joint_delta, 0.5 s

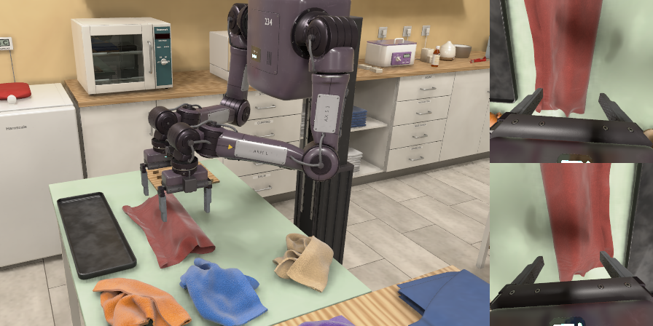R joints 3 5 -35 102 30 -103 -84, 407 -68 886, 0 0 -100, 100 -1 0, 110. L joints 2 8 -33 104 38 -104 -93, 407 102 887, 0 0 -100, -100 0 0, 110. Torso joints 842. Base. Camera 775 1164 1482, -42 -83 -38, -89 45 2

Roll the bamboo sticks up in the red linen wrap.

R485474524437489566483500 L482458531434489571474500 B500500500
